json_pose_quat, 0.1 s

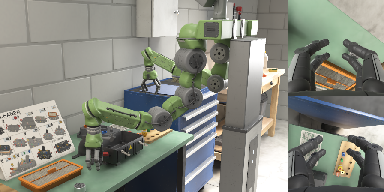R 576 -249 1022, 6 -25 -97, -97 -26 1, 55, tips 18 -37 147, 18 34 147, -18 34 147, -18 -34 147. L 342 560 866, 0 -1 -100, -51 86 -1, 30, tips 18 23 147, 18 -23 146, -18 -23 147, -18 23 147. Base. Camera -571 1535 1480, 55 -81 -23, -83 -56 1
{"right": {"position": [0.576, -0.249, 1.022], "rotation": [0.082, 0.787, -0.603, 0.101], "gripper": 0.055, "thumb": [0.018, -0.037, 0.147], "index": [0.018, 0.034, 0.147], "middle": [-0.018, 0.034, 0.147], "ring": [-0.018, -0.034, 0.147]}, "left": {"position": [0.342, 0.560, 0.866], "rotation": [0.000, 0.262, -0.965, 0.005], "gripper": 0.030, "thumb": [0.018, 0.023, 0.147], "index": [0.018, -0.023, 0.146], "middle": [-0.018, -0.023, 0.147], "ring": [-0.018, 0.023, 0.147]}, "base": [0.000, 0.000, 0.000]}

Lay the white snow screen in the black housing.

{"right": {"position": [0.603, -0.211, 0.996], "rotation": [0.072, 0.871, -0.468, 0.133], "gripper": 0.056, "thumb": [0.018, -0.036, 0.147], "index": [0.018, 0.036, 0.147], "middle": [-0.018, 0.036, 0.147], "ring": [-0.018, -0.036, 0.147]}, "left": {"position": [0.342, 0.559, 0.866], "rotation": [0.000, 0.263, -0.965, 0.003], "thumb": [0.018, 0.022, 0.147], "index": [0.018, -0.024, 0.146], "middle": [-0.018, -0.023, 0.146], "ring": [-0.018, 0.024, 0.147]}}
